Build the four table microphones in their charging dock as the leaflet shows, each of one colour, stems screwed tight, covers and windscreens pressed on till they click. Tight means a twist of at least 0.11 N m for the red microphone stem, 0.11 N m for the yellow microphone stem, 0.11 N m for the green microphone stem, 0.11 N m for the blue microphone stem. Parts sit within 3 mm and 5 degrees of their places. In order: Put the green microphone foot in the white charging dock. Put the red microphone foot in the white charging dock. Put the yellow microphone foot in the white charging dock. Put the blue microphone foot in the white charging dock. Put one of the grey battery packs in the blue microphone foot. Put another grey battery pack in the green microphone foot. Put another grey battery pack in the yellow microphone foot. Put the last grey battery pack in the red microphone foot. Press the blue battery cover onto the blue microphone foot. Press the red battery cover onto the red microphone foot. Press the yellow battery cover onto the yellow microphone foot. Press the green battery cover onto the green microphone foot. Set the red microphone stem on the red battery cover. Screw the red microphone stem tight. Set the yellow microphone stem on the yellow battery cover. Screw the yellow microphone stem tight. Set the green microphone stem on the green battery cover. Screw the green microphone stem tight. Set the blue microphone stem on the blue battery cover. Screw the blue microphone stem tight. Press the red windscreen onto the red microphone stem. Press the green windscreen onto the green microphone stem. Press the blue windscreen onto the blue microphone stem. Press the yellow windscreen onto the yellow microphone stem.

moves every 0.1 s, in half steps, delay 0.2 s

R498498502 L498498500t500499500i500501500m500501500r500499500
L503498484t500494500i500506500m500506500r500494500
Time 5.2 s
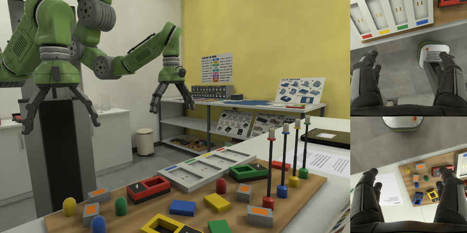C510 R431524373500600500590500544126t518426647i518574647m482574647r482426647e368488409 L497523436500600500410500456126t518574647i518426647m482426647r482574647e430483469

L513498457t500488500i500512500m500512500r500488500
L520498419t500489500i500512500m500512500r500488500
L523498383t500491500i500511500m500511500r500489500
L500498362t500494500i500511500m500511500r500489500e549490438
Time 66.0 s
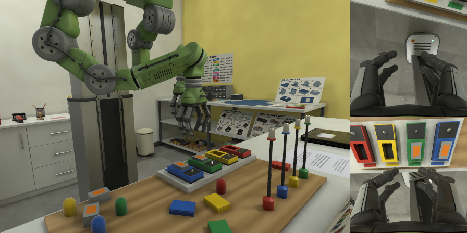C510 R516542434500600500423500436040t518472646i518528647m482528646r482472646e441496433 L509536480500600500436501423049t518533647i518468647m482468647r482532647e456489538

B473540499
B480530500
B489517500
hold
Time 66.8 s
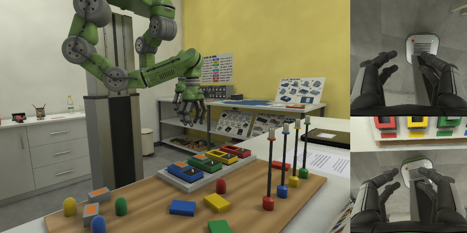C510 R517542459500600500423500436040t518472646i518528647m482528646r482472646e442496455 L511536506500600500436500423049t518533647i518468647m482468647r482532647e458489560

hold
hold
hold
hold
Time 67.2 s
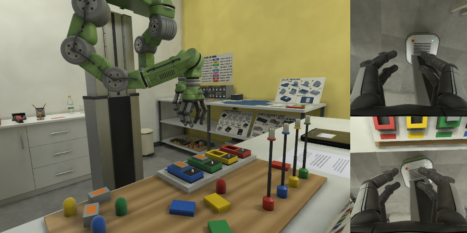C510 R518542460500600500423500436040t518472646i518528647m482528646r482472646e443496455 L511536507500600500436500423049t518533647i518468647m482468647r482532647e458489560

R489488481500516500500t500497500i500503500m500504500r500497500
R477478464500534500500t500495500i500505500m500505500r500495500
R464480443500552500500m500505500
R453494426500568500500
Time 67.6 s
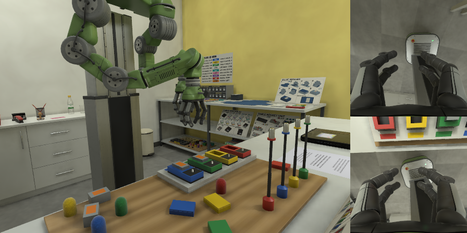C510 R516540457500600500417500445044t518469646i518530647m482530646r482470646e441495454 L511536506500600500436500423049t518533647i518468647m482468647r482532647e458489560

R445500410500584500500
R439500401500592500500
R436500397500596502500
R436502397498596502500
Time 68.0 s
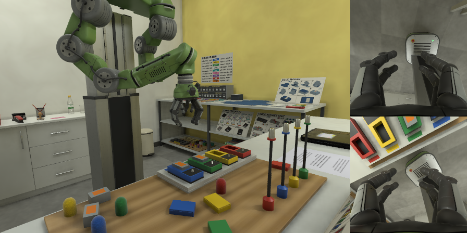C510 R507539442501600501401501489050t518467646i518533647m482533646r482467646e432497452 L511536506500600500436500423049t518533647i518468647m482468647r482532647e458489560

R436502397498598502500
R437500399500596502500
R437500399500596502500e496500500
R438500397498596502500e502498496
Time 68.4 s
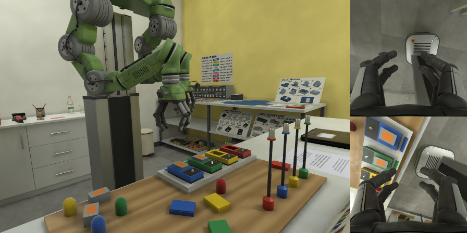C510 R492539419501600501421500561050t518467646i518533647m482533646r482467646e426499453 L511536506500600500436500423049t518533647i518468647m482468647r482532647e458489560

R436502395498598504500e509500489
R438500397498596502500e515500481
R438500397500596502500e518498473
R438498397498596502500
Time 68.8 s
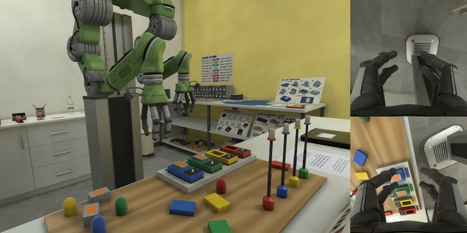C510 R479539398501600501478500598050t518467646i518533647m482533646r482467646e428499451 L511536506500600500436500423049t518533647i518468647m482468647r482532647e458489560

R436500395498598502500
R436504397498596502500
R438522397500596502500
R440544397500596502500
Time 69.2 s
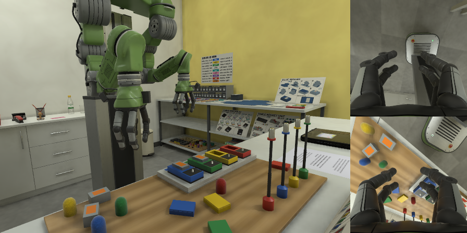C510 R467539380501600500537499593050t518467646i518533647m482533646r482467646e431500442 L511536506500600500436500423049t518533647i518468647m482468647r482532647e458489560

R445570408498586502500
R452584422498572502500
R464574441496554502500
R475550460496538500500
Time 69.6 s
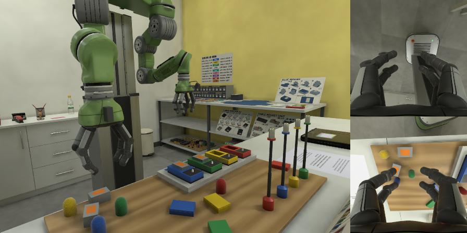C510 R454553359500600502588499548050t518467646i518533647m482533646r482467646e432505430 L511536506500600500436500423049t518533647i518468647m482468647r482532647e458489560

R487524481496520500500
hold
hold
hold
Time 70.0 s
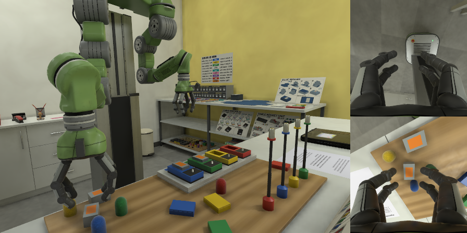C510 R450559353500600500595500531050t518467646i518533647m482533646r482467646e432506427 L511536506500600500436500423049t518533647i518468647m482468647r482532647e458489560

hold
hold
hold
R502498502
hold
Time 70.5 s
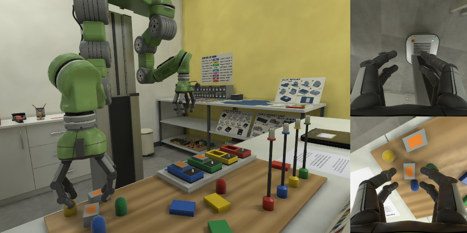C510 R451559353500600500595500532050t518467646i518533647m482533646r482467646e432506427 L511536506500600500436500423049t518533647i518468647m482468647r482532647e458489560

R500498502
hold
hold
R500522504t500505500i500495500m500495500r500504500
R502542506
